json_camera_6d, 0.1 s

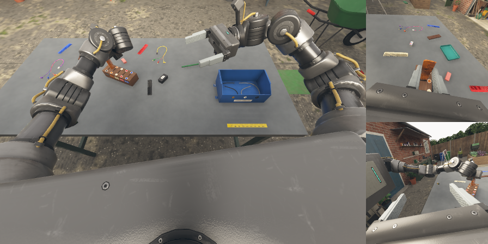R 40 -229 393, -93 35 -6, -34 -85 40, 110. L -401 -352 638, -72 -10 68, 49 -77 41, 26. Base. Camera 1423, 0 -44 -90
{"right": {"position": [0.040, -0.229, 0.393], "rotation": [-0.091, -0.392, -0.916, -0.344, -0.851, 0.398], "gripper": 0.110}, "left": {"position": [-0.401, -0.352, 0.638], "rotation": [-0.487, -0.628, -0.607, 0.490, -0.771, 0.406], "gripper": 0.026}, "base": [0.000, 0.000, 0.000]}

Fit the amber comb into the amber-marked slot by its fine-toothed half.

{"right": {"position": [0.040, -0.229, 0.393], "rotation": [-0.091, -0.391, -0.916, -0.344, -0.851, 0.398], "gripper": 0.110}, "left": {"position": [-0.401, -0.352, 0.639], "rotation": [-0.488, -0.626, -0.608, 0.486, -0.774, 0.406], "gripper": 0.000}, "base": [0.000, 0.000, 0.000]}
